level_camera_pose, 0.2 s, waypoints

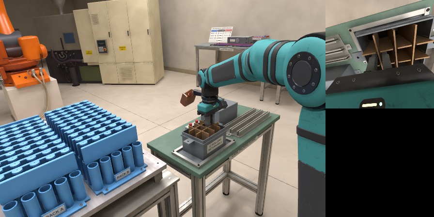R 173 469 877, 0 100 0, -75 0 -66, 14. Camera 536, -3 38 92, 100 8 0
R543617469500600500425500434014

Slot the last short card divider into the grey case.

R543617469500600500425500434025
